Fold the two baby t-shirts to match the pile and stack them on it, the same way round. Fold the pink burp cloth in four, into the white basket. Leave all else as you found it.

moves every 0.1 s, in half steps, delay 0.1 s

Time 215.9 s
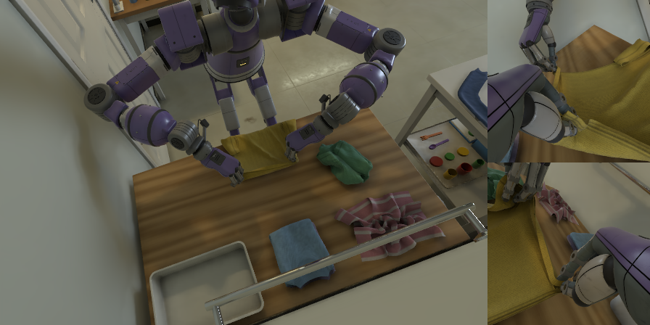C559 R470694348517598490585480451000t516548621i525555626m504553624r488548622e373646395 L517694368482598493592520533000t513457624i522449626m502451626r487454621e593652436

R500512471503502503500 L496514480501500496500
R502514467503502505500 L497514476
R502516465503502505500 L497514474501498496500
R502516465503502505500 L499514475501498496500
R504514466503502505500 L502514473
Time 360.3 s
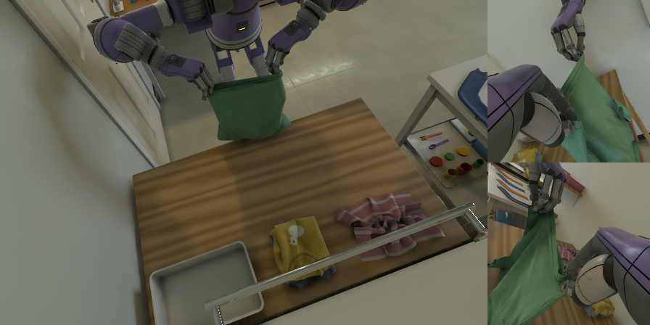C559 R455640394529595491591470473000t516549621i522560627m503554624r487550622e371626453 L506640411475595482578530555000t513453620i519443625m504443624r488446622e588619483

R511518455498508493500 L517518457497492503500
R512516453498508493500 L518518455497492503500
R514518454498506493500 L518518453495492503500
R514518454496506493500 L518518453495492503500e493510489
R514518454495508494500 L517520457497492503500
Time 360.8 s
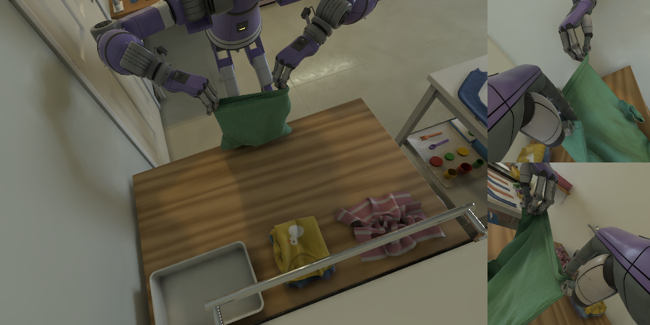C559 R459645382535593488588463469000t516549621i522560627m503554624r487550622e375627447 L510645398472594478573535558000t513453620i519443625m504443624r488446622e585625479

R511520457497508495500 L517522459497492503500
R512522460497508495500 L517524459495492503500
R510524459497506495500e513502483 L516524461495492503500
R510524461497506495500 L517524463497492503500
R512524462497506497500 L517526463497492503500
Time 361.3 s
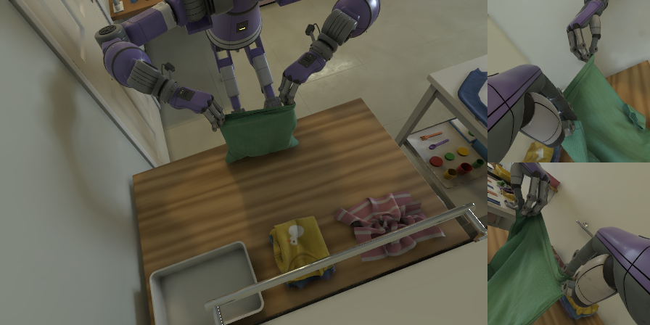C559 R462650372539591484584458465000t516549621i522560627m503554624r487550622e379628443 L514649389471592474569539561000t513453620i519443625m504443624r488446622e583628476

R511526464497508497500 L515528463495492503500
R510526461497508497500 L515528463495492503500
R509528463497506495500 L515528465495492503500
R511530464499506496500 L515530465495492503500
R509530463499508498500 L517530463495492503500
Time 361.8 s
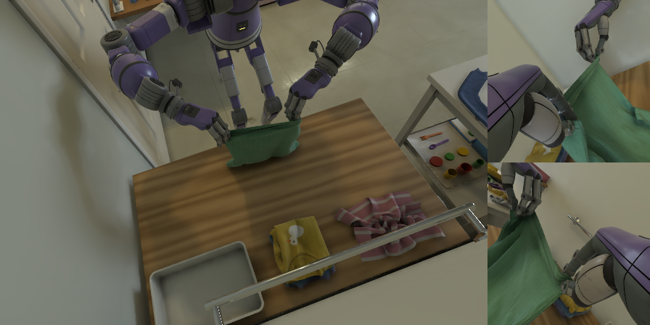C559 R466657361542589480580454462000t516549621i522560627m503554624r487550622e384632438 L517656378469590469564544563000t513453620i519443625m504443624r488446622e580635472

R509528463497508497500 L517530465495492503500e490516491
R509528465497506497500e519510487 L516530467495492503500
R509528469499506498500 L516528469495492503500
R506524473499506498500 L513524472495494503500
R504520478498506499500 L510522480497494503500
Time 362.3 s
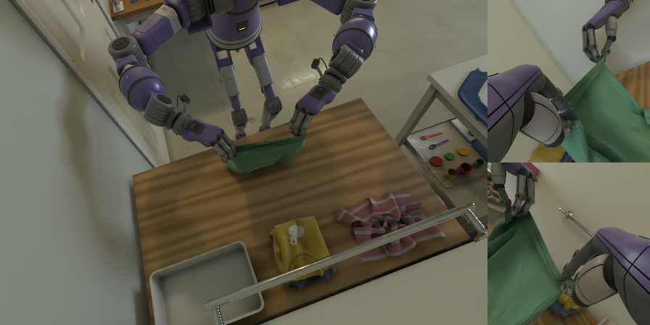C559 R469663353543587477577451459000t516549621i522560627m503554624r487550622e389634434 L520663370468588464559548564000t513453620i519443625m504443624r488446622e577639470

R501514484 L508514486
R500508492
L507504498
hold
hold
hold
